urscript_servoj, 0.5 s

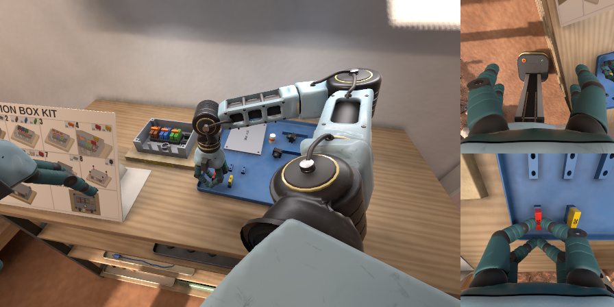R joints 63 95 -78 125 -93 76 13, 343 -374 40, -1 6 -100, -95 -30 -1, 2, tips 18 -7 129, 19 11 130, -19 4 130, -19 -5 130. L joints 115 6 -89 83 -66 96 -12, 409 -53 266, 0 0 -100, 0 -100 0, 112, tips 19 66 131, 19 -66 131, -19 -66 131, -19 66 131. Torso joints 691. Base. Head -59 45. Camera 95 -72 543, 36 -60 -71, -86 -51 0
servoj([1.1069, 1.6643, -1.3600, 2.1842, -1.6288, 1.3215, 0.2209]) # right
rq_move(251) # right
set_thumb([0.018, -0.007, 0.129]) # right
set_index([0.019, 0.011, 0.130]) # right
set_middle([-0.019, 0.004, 0.130]) # right
set_ring([-0.019, -0.005, 0.130]) # right
servoj([1.9991, 0.1116, -1.5576, 1.4548, -1.1536, 1.6767, -0.2021]) # left
rq_move(0) # left
set_thumb([0.019, 0.066, 0.131]) # left
set_index([0.019, -0.066, 0.131]) # left
set_middle([-0.019, -0.066, 0.131]) # left
set_ring([-0.019, 0.066, 0.131]) # left
set_torso([0.691])
set_base([0.000, 0.000, 0.0000])
set_head([-1.0308, 0.7864])

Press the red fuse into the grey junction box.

servoj([1.1979, 1.6457, -1.2213, 2.1371, -1.5122, 1.5298, -0.0293]) # right
rq_move(255) # right
set_thumb([0.018, 0.021, 0.110]) # right
set_index([0.019, -0.031, 0.095]) # right
set_middle([-0.019, -0.037, 0.091]) # right
set_ring([-0.019, 0.034, 0.093]) # right
servoj([1.9988, 0.1110, -1.5579, 1.4534, -1.1538, 1.6768, -0.2030]) # left
set_base([0.000, 0.000, -0.0001])
